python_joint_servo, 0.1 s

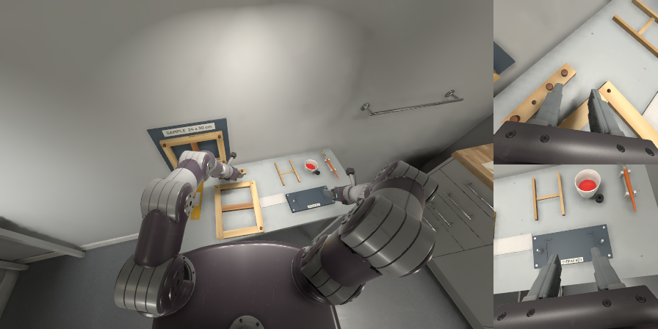R joints 50 13 80 63 -101 -29 -133, 398 -421 189, 54 11 -84, 19 -98 0, 48. L joints -11 67 35 52 107 21 43, 593 9 87, 43 -43 -80, -71 -70 0, 41. Torso joints 937. Base. Camera 17 -6 944, 59 -3 -80, -6 -100 0
right.servo_j([0.868, 0.235, 1.398, 1.091, -1.766, -0.512, -2.329])
right.gripper.move(0.048)
left.servo_j([-0.187, 1.175, 0.611, 0.904, 1.866, 0.368, 0.756])
left.gripper.move(0.041)
torso.move(0.937)
base.move(0.000, 0.000, 0.000)

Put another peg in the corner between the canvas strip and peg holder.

right.servo_j([0.870, 0.236, 1.397, 1.091, -1.768, -0.513, -2.328])
left.servo_j([-0.161, 1.334, 0.418, 0.860, 1.756, 0.338, 0.918])
